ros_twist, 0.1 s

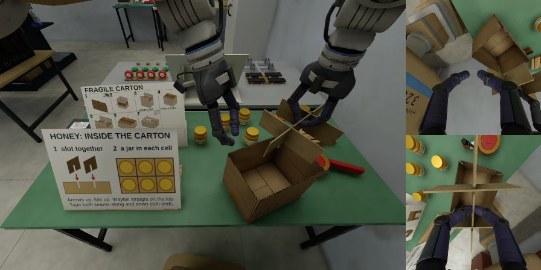R 446 -181 351, 7 -2 -100, -70 -71 -3, 0, tips 0 -7 145, 0 6 146. L 348 -11 374, -17 -39 -91, 96 -29 -6, 14, tips 0 16 146, 0 -15 146. Base. Camera 101 12 627, 68 11 -72, 16 -99 0

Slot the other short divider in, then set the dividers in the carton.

right_twist: {linear: {x: -0.036, y: 0.038, z: -0.161}, angular: {x: 0.03, y: -0.24, z: -0.57}}
right_gripper: {position: 0.000}
right_thumb: {thumb_x: 0.000, thumb_y: 0.000, thumb_z: 0.000}
right_index: {index_x: 0.000, index_y: 0.000, index_z: 0.000}
left_twist: {linear: {x: 0.000, y: 0.000, z: 0.000}, angular: {x: 0.00, y: 0.00, z: 0.00}}
left_gripper: {position: 0.014}
left_thumb: {thumb_x: 0.000, thumb_y: 0.000, thumb_z: 0.000}
left_index: {index_x: 0.000, index_y: 0.000, index_z: 0.000}
cmd_vel: {linear: {x: 0.000, y: 0.000}, angular: {z: 0.00}}
